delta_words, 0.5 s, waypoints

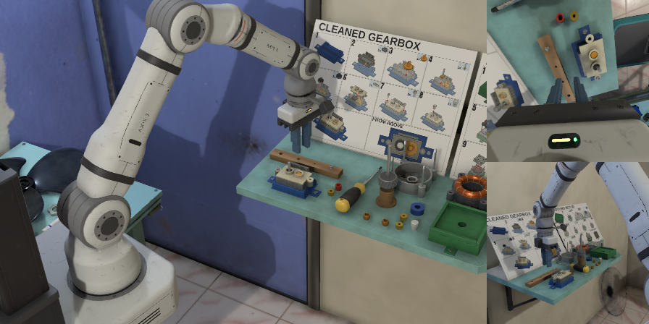R 83 1030 1515, 0 100 0, -73 0 -69, 22. Camera 1108, -3 58 82, 100 5 0

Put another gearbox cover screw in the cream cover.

R right 48 down 8 near 7 ccw 57
